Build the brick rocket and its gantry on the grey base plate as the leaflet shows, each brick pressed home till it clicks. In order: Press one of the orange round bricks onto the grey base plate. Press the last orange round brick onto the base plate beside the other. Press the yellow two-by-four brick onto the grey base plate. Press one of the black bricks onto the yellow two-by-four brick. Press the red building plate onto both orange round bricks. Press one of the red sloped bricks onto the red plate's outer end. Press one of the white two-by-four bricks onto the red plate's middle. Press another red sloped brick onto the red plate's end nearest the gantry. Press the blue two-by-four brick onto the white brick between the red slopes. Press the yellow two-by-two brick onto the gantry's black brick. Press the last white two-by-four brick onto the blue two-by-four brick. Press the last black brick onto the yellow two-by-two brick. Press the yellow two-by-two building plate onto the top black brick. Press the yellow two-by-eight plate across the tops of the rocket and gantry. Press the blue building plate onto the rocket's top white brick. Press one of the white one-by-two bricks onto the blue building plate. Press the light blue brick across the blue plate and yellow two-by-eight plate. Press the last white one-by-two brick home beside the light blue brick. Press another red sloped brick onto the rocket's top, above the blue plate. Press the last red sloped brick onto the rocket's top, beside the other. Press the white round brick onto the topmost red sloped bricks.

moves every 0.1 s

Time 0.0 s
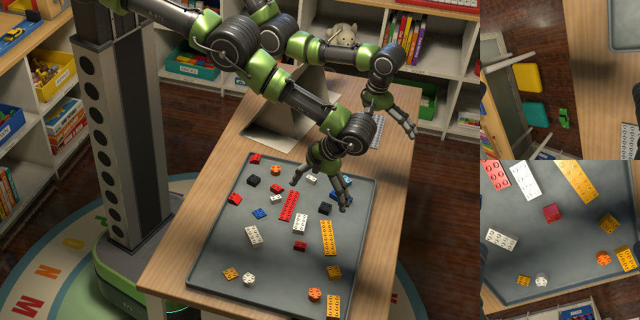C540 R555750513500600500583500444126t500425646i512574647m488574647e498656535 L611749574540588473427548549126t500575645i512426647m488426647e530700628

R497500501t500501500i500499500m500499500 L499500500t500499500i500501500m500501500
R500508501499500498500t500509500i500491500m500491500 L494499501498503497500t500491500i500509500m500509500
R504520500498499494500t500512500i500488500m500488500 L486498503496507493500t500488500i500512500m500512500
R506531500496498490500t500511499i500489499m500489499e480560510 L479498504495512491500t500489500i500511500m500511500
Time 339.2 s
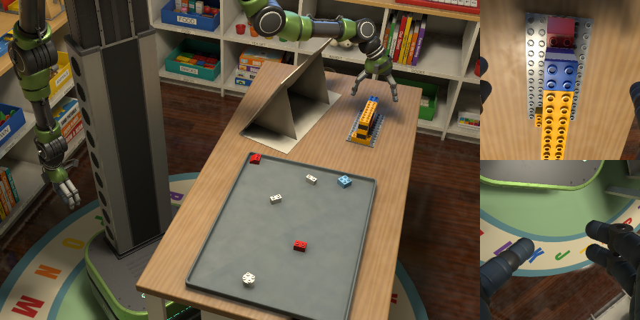C540 R361839591529592474569461438045t500468645i512530647m488530647e363696589 L619771659504600498592495461126t500574646i512429647m488429647e522692643

hold
L497495496501506500500t500491500i500509500m500509500
L494491491501514500500t500488500i500512500m500512500
L490491485500524500500t500489500i500511500m500511500
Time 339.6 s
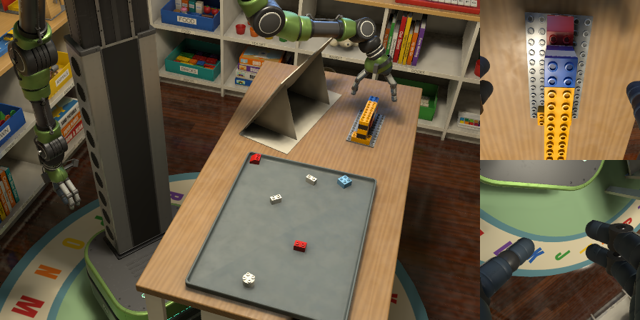C540 R361839591529592474569461439045t500468645i512530647m488530647e363696589 L619770658504600499590496456116t500567646i512435647m488434647e521693642

L487494480500533500500t500490499i500510499m500510499
L484496476500540500500t500489500i500511500m500511500
L483497474500544500500t500489500i500511500m500511500
L482497473500546500500t500488500i500512500m500512500
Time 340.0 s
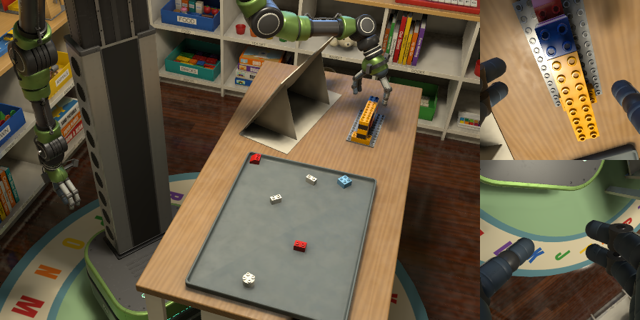C540 R361839591529592474569461438045t500468645i512530647m488530647e363696589 L614768651503600498565496424090t500554646i512448647m488447647e520693642

L482497473500547501500t500489500i500512500m500512500
L482497472500547501500t500489500i500512500m500512500
L482497472500547501500t500489500i500512500m500512500
L482497471500547501500t500488500i500512500m500512500
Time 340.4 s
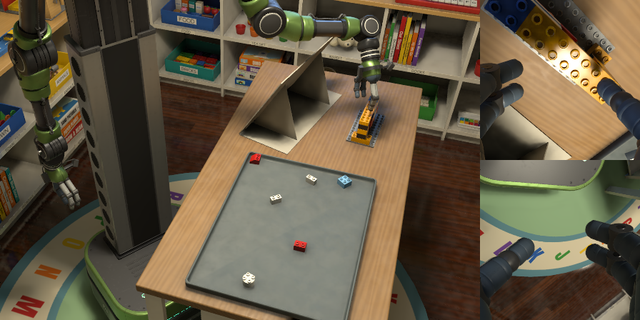C540 R361839591529592474569461438045t500468645i512530647m488530647e363696589 L608767643502600497518497402062t500540646i512462647m488462647e522692641

L482497472500547501500t500488500i500512500m500512500
L482497472500547501500t500488500i500512500m500512500
L481498472500546501500t500495499i500504499m500504499
L480499470502546499500t500486496i500511497m500511497
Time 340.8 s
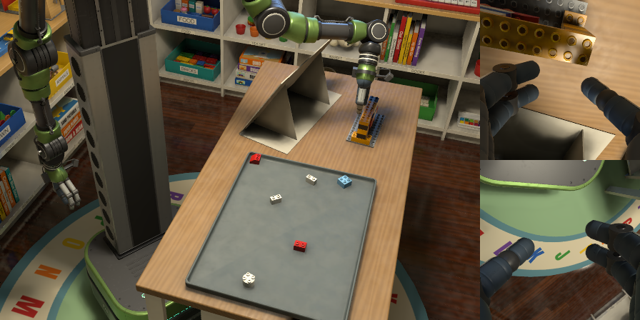C540 R361839591529592474569461438045t500468645i512530647m488530647e363696589 L602766634500600497466498406036t500527646i512475647m488474647e525691638

L479499469504545495500t500496499i500503499m500503499
L477501468507543490500t500489497i500509498m500509498
L476504468509542485500t500503502i500497502m500497502
L477506470509541483500t500504502i500497502m500497502
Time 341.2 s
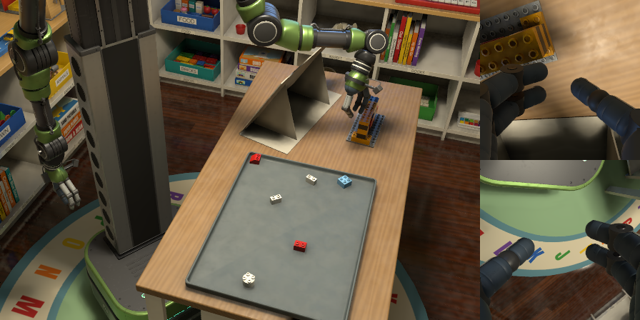C540 R361839591529592474569461438045t500468645i512530647m488530647e363696589 L595766624510600502426508433020t500518643i512481645m488481645e518695631

L479506472509542483500
L481507475508544486500m500499500
L483508477507545490500
L484508478506546493500
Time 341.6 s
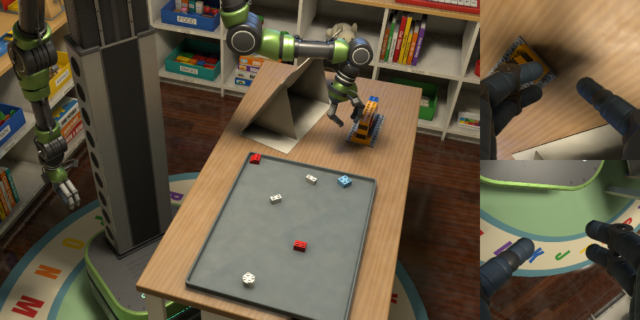C540 R361839591529592474569461438045t500468645i512530647m488530647e363696589 L589768616528596501407527476029t500524646i512477647m488477647e505700627

L485509479506546496500
L485508479506546499500
L485509479507546502500
L485509478508546505500
